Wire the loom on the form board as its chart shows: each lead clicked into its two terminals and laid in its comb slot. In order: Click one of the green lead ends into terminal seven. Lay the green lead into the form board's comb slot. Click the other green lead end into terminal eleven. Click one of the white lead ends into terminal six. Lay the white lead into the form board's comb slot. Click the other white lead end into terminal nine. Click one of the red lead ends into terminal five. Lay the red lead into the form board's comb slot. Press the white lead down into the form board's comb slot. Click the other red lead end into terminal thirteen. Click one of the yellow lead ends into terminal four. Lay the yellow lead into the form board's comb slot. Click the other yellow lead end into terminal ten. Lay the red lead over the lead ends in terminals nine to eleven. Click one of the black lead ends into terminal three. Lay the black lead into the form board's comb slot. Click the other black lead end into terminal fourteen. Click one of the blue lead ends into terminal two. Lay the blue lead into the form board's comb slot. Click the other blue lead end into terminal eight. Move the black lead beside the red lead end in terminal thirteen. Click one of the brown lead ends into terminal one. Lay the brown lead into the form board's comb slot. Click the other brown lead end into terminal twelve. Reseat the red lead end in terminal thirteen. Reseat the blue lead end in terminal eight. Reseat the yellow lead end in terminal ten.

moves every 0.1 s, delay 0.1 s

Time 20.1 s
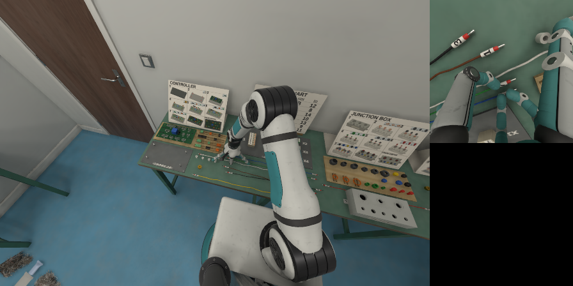C557 R534721367500600501501499600018t500483633i612464630m510514633r490514633l388464630e545568321

R501502498500489500500
R501506498500494500500
R501508498
R501506495
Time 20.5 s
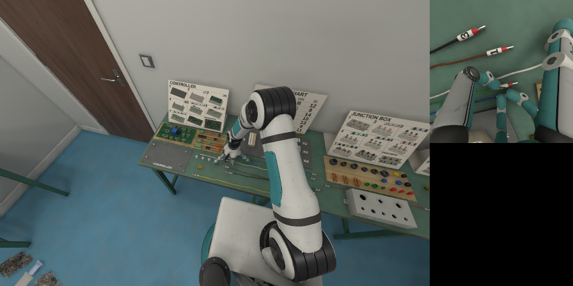C557 R534724367500600500494500600018t500483633i612464630m510514633r490514633l388464630e545570322

R501501491500500500500
R501500488r499501501
R501500488
R501500488
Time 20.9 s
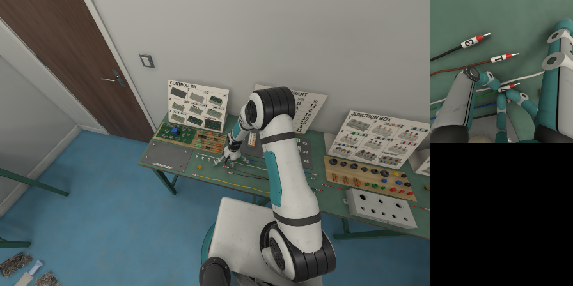C557 R535725363500600500493500600018t500483633i612464630m510514633r490514632l388464630e545569321

R501499489
R502499488
R502499488
R502499484
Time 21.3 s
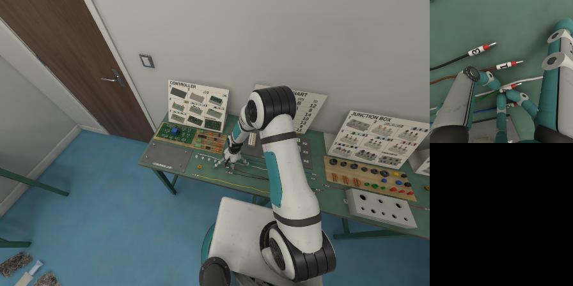C557 R535725361500600501494499600018t500483633i612464630m510514633r490514632l388464630e545568320

R502499480
R502500481
R502500483
R502501483
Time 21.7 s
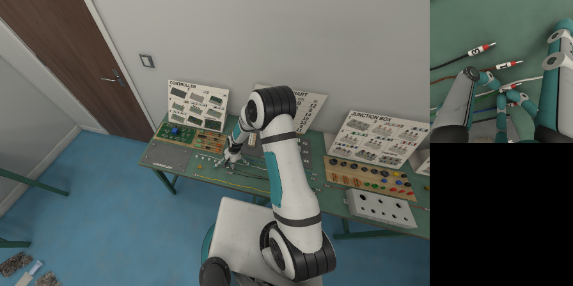C557 R535725361499600501494499600018t500483633i612464630m510514633r490514632l388464630e545568320

R502503484
R502504484
R503505484
hold
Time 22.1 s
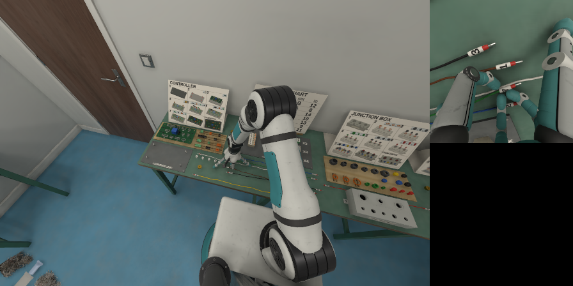C557 R534725358499600501494498600018t500484632i612464630m509515633r490514632l388464630e545568320

hold
hold
hold
Rt500498501
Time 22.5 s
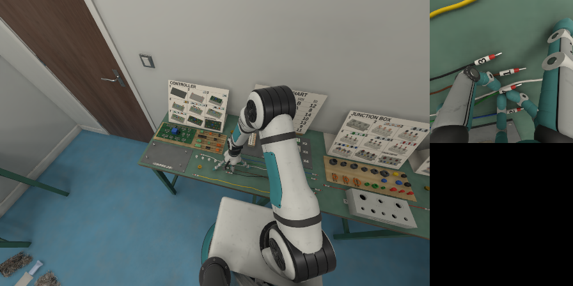C557 R535725357500600501494499600017t500484632i612464630m509514632r491514632l388464630e544568320

Rr499500501
Rm501499500
R503501498m502499501
R502498498499501500500t500498502
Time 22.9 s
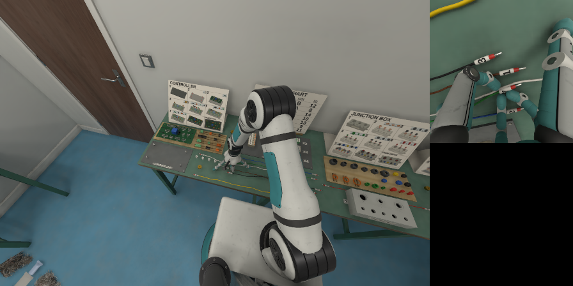C557 R535725357500600501494499600017t500483632i612464630m510514632r490513632l388464630e544568320

R501497499499502500500
R497498502500504500500t500500501
R496499501500504500500t500501499m499500500
R498499495
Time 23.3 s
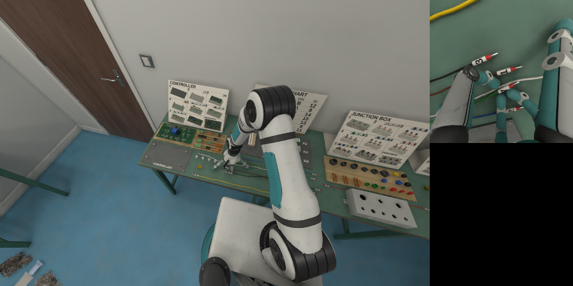C557 R533725357500600500498500600019t500482633i612464630m511513633r490514633l388464630e543567320

R500499494
R501500498
R501501501
R501502501
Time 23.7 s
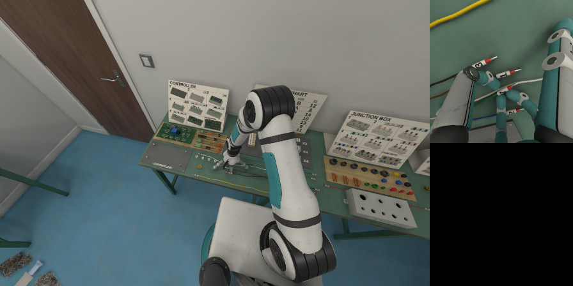C557 R533725357500600500499500600018t500483633i612464630m510513633r490514633l388464630e543568320

R501502500
R501502500m500501500
R501503499r500501500
hold
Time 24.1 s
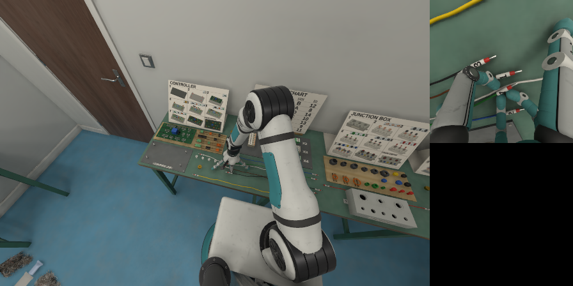C557 R533725357500600500499500600017t500483632i612464630m510513632r490513632l388464630e543568320

hold
Rm500502501r500501501
Rt500500501
hold
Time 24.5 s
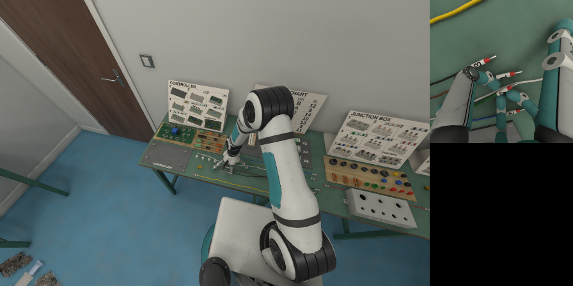C557 R533725357500600500499500600018t500483632i612464630m510513632r490513632l388464630e543568320

R501504500t500500502r500501502
hold
Rm500502502
Rt500500502r500502502
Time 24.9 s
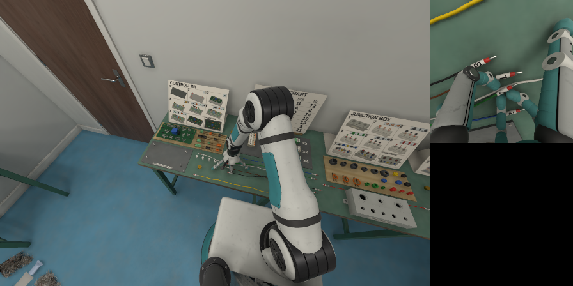C557 R533725357500600500499500600018t500483632i612464630m510513632r490513632l388464630e543568321

hold
hold
hold
Rt500500502
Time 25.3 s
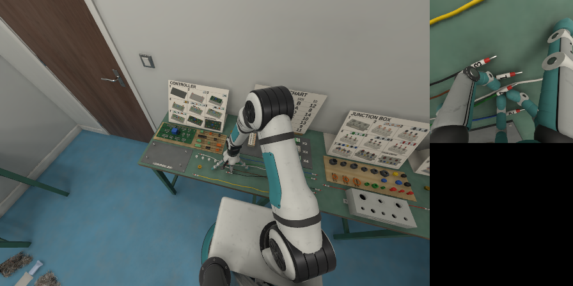C557 R533725357500600500499500600018t500483632i612464630m510513632r490513632l388464630e543568321

R501504500m500502502
R501501499r500502502
R500498499
R500497499500498500500t500499502r500502502
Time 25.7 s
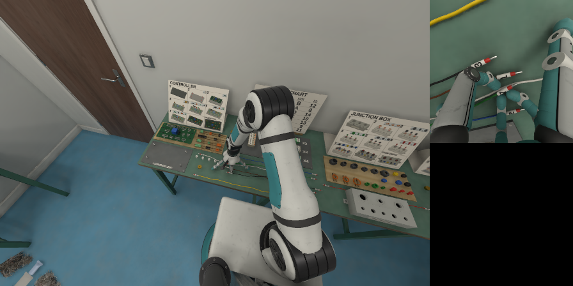C557 R533725357500600500498500600019t500483634i612464630m510515634r490515634l388464630e543568320

R501496500500496500500r500501501
R502497503t500499500m500499499r500499499
R503498507t500500499
R503499510t500500498
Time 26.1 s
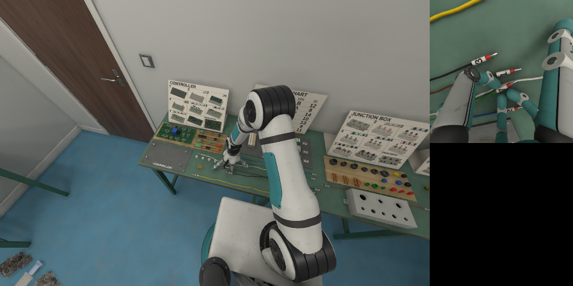C557 R534724359500600500495500600019t500483634i612464630m510514633r490514633l388464630e544568320

R502499510
R503499509
R503499510
R503499510
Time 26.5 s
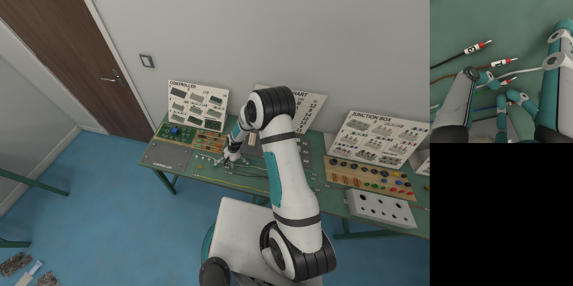C557 R534724364500600500495500600019t500483633i612464630m510514633r490514633l388464630e545569321

R503499509
R502499505
hold
hold
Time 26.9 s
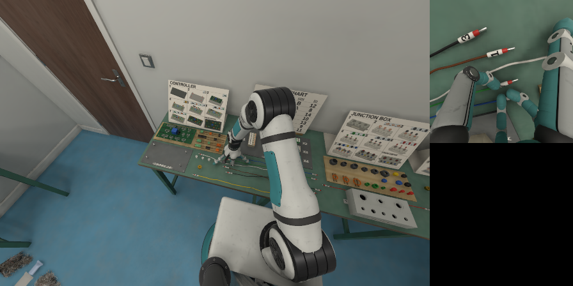C557 R535724366500600500495500600018t500483633i612464630m510514633r490514633l388464630e545570322

hold
hold
hold
hold
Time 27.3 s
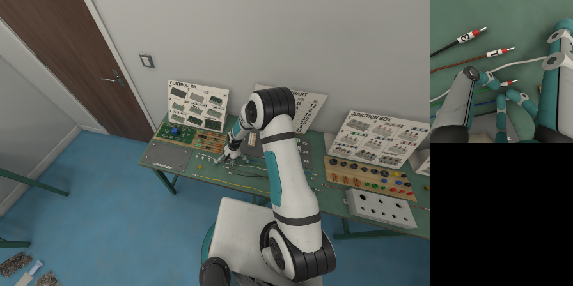C557 R535724366500600500495500600018t500483633i612464630m510514633r490514633l388464630e545570322

hold
hold
hold
R499500498
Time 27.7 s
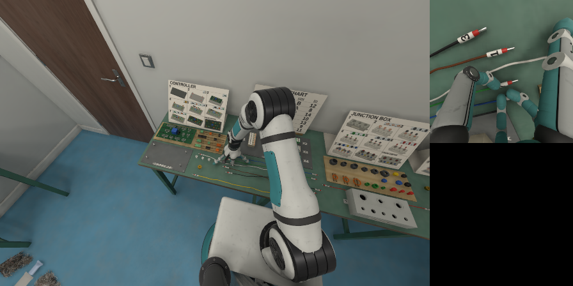C557 R535724366500600500495500600018t500483633i612464630m510514633r490514633l388464630e545570322

R497501497
R498502497
R499504497
hold
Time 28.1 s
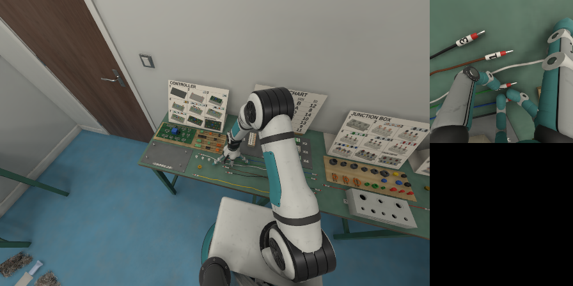C557 R534725365500600500495500600018t500483633i612464630m510514633r490512631l388464630e544570322

hold
hold
Rr499503503
Ri501499499m500499500l499500499
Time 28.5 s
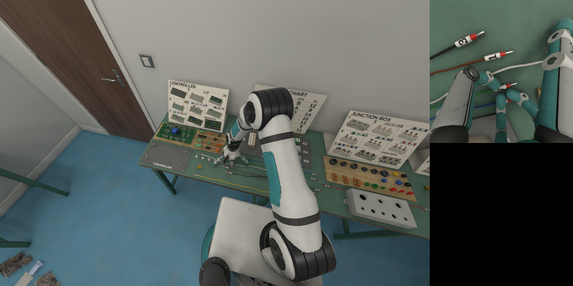C557 R534725365500600501495499600017t500483633i612464630m510514633r491512631l388464630e544570322

Rt500504500m498496500r501500502
Rt500505500m497496500r502498502
Rt500505500i501500499m497496499
Rt500505500m496495499r503498501
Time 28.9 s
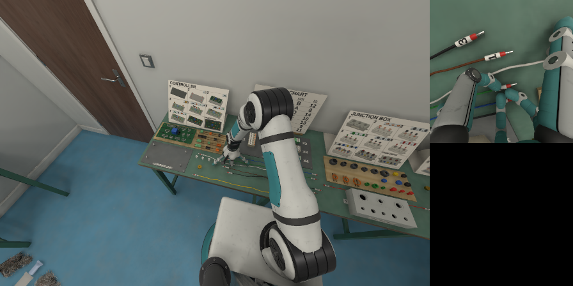C557 R534725365500600501495499600009t500487633i612463630m508511633r492509631l389464631e544570322

Rt500505500r503498502
Rt500499500m497496500
Rt500501500m499499499r501502501
Rt500504498i501500499m498497497r502500499l499500499
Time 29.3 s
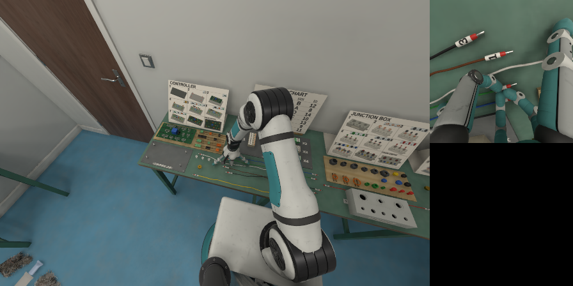C557 R534725365500600501495499600005t500489633i611464631m506508634r493506633l389464631e544570322

Rt500506497i497501502m497496496r503500498l503501502
Ri495502504r503499498l505501504
Ri495502504l506502505
Ri497501503l506501505
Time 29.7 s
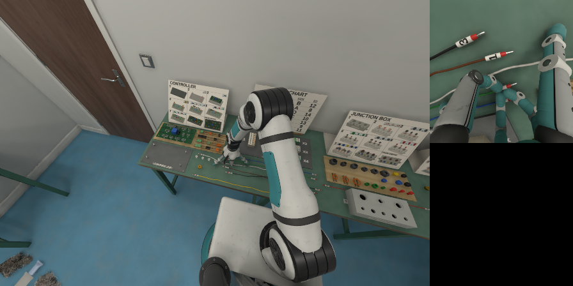C557 R534725365500600500495500600005t500490633i606466635m506509634r493508632l392465633e544570322

hold
R501498499
R500495499i496501503l506502504
R501491499
